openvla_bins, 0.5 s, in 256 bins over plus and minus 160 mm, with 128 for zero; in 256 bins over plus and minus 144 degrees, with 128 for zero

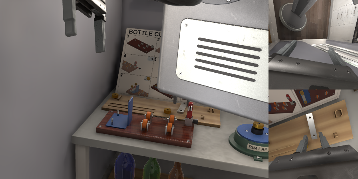R 178 44 1163, 6 79 62, 94 16 -30, 38. L -98 -104 647, 7 98 -19, -36 -15 -92, 110. Camera 1358, 5 -93 -35

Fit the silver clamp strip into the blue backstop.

130 145 141 128 128 128 89 128 128 128 128 128 128 255
